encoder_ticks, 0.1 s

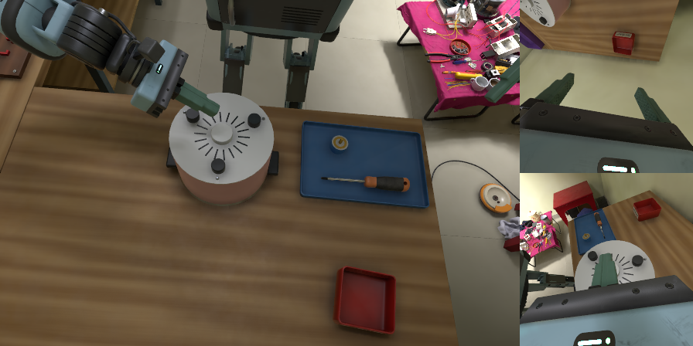R joints 83 66 -68 133 -80 39 -26, 382 -106 225, 14 84 -53, 99 -16 0, 0. L joints 26 90 19 122 109 -62 12, 445 344 365, 55 -49 -68, 46 85 -24, 110. Torso joints 448. Base. Camera 718 -31 730, -40 4 -92, -7 100 7
2990,2800,1275,3567,1142,2495,1755,0,2347,3075,2260,3441,3288,1337,2182,110,448,0,0,2048

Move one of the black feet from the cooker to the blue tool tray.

2988,2800,1279,3566,1142,2496,1755,0,2539,3023,2067,3446,3283,1321,2216,110,448,0,0,2048
